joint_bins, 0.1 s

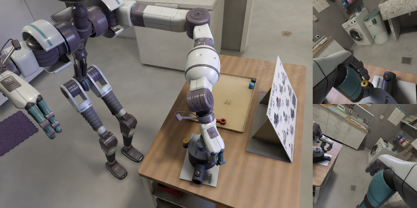R joints 103 94 -42 126 -88 87 -146, 496 -455 1293, 0 0 -100, 100 0 0, 119, tips 21 -14 152, 30 130 154, 6 130 155. L joints 112 22 -101 83 61 -50 47, 858 -64 920, 0 2 -100, -90 43 1, 16, tips 22 -39 153, 34 -76 154, 9 -76 154. Torso joints 464. Base. Camera 1124 -569 1795, -52 49 -69, 76 64 -12

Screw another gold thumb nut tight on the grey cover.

128 128 128 128 128 128 128 255 128 128 128 128 128 128 128 128 128 127 128 130 123 147 134 93 3 128 128 128 128 128 128 128 128 128 128 128 128 128
